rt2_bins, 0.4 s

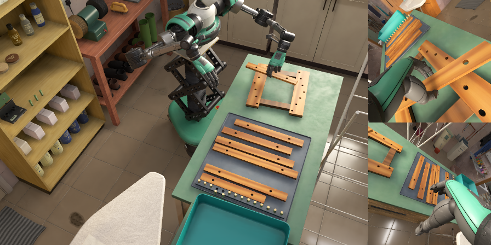R 346 -398 271, 0 0 -100, 100 0 0, 96, tips 15 -12 123, 21 106 124, 4 106 125, -13 107 122, -28 104 102. L 511 29 74, 0 0 -100, -5 100 0, 35, tips 16 -22 124, 24 -71 125, 7 -71 125, -10 -43 56, -22 -42 51. Base. Camera 1056 -1422 1449, -42 48 -77, 80 60 -6

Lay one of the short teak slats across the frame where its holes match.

0 128 128 128 128 128 128 0 128 128 128 128 128 128 128 128 128 128 128 128 128 128 128 138 172 128 128 128 157 202 128 128 128 128 128 128 128 128 128 128 128 128 128 128 128 128 128 128
